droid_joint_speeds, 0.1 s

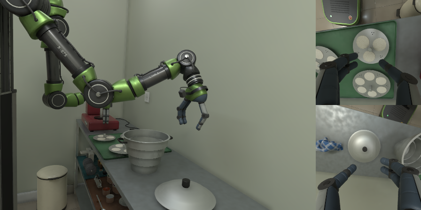R joints 5 34 86 -29 -98 -134, 663 -318 304, -5 8 -100, -48 87 9, 55, tips 0 -37 146, 12 36 147, -12 36 147. L joints 32 -4 111 -29 -87 -125, 378 456 137, 0 -9 -100, 0 100 -9, 48, tips 0 33 145, 12 -32 146, -12 -32 146. Torso joints 742. Base. Camera 318 -1033 464, 28 95 -13, 96 -27 7

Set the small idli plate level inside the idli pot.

[0.00, -0.01, 0.00, 0.00, 0.00, 0.01, 0.56, 0.000, 0.000, 0.000, 0.000, 0.000, 0.000, 0.000, 0.000, 0.000, 0.00, 0.01, 0.01, 0.00, -0.02, -0.01, 0.61, 0.000, 0.000, 0.000, 0.000, 0.000, 0.000, 0.000, 0.000, 0.000, -0.092, 0.000, 0.000, 0.00]
